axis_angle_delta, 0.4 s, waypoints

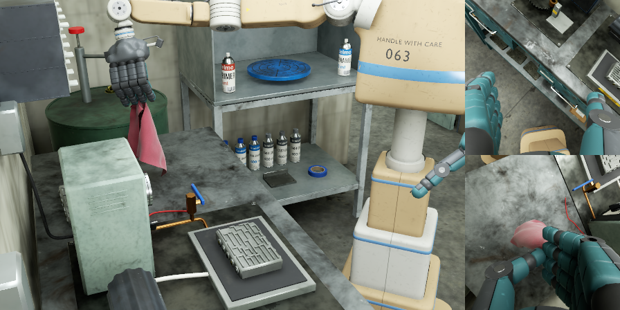R 364 -786 294, 16 27 -95, 94 26 23, 0, tips 0 -8 176, 43 10 182, 14 10 182, -14 10 182, -43 10 182. L 595 176 248, 53 -21 -82, -6 -98 21, 156, tips 0 97 180, 43 -93 183, 14 -93 183, -14 -93 183, -43 -93 183. Camera 1656 127 837, -82 -38 -44, -41 91 -2

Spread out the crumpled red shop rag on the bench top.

right position: -0.6 1.0 -1.6; rotation: 0.31 0.95 0.03 1.2; thumb: 0.0 1.8 -1.0; index: 0.0 -0.9 -0.4; middle: 0.0 -0.9 -0.4; ring: 0.0 -0.9 -0.4; little: 0.0 -0.9 -0.4
